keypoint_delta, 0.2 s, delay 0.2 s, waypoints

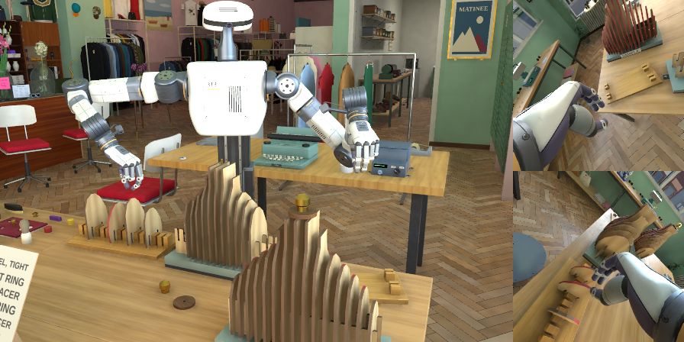R -421 426 1444, 0 100 0, 95 0 -31, 11, tips 15 34 124, 23 60 125, 6 60 125, -10 40 67, -22 39 60. L 302 345 1334, 0 100 0, -11 0 99, 23, tips 15 -28 124, 23 -66 126, 6 -66 125, -10 -40 66, -22 -39 60. Base. Camera 637, 0 26 97, 100 1 0

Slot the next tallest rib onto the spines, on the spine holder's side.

R501527500494501501505501497t500497500i500503500m500503500r500500500l500500498 L499500500500501504501501495t500501500i499500500m499500500r500500501l500500500 B500500500
